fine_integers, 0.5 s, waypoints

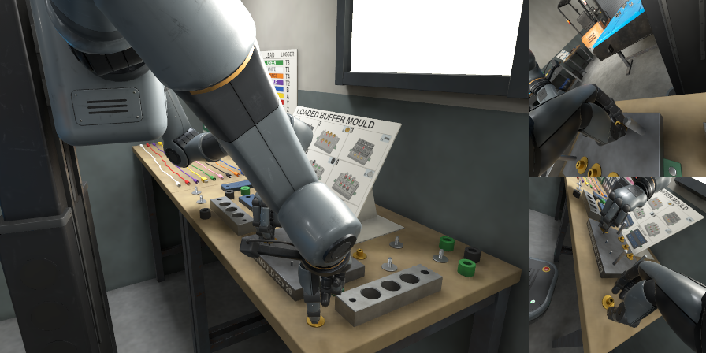R 328 -291 38, 2 3 -100, 50 87 3, 24, tips 17 26 123, 25 67 124, 6 66 124, -13 40 66. L 312 -59 57, -2 -4 -100, 64 77 -4, 4, tips 16 -36 123, 24 -56 124, 6 -58 124, -14 -43 56. Base. Camera 135 -749 409, 23 92 -30, 97 -25 -3
32804,-29078,3763,8105,30276,517,2395,1695,2606,12342,2533,6682,12440,560,6621,12444,-1311,4020,6623,31233,-5870,5660,10659,29539,-729,446,1649,-3584,12320,2426,-5551,12422,560,-5809,12439,-1358,-4296,5601,0,0,0

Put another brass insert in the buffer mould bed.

32786,-28501,2729,8297,30217,512,2241,1683,2612,12343,2534,6543,12439,560,6615,12443,-1311,4020,6717,31233,-5834,4548,10645,29561,-715,0,1784,-4632,11987,2399,-5262,12298,560,-5220,12169,-1347,-4301,5591,2,0,7
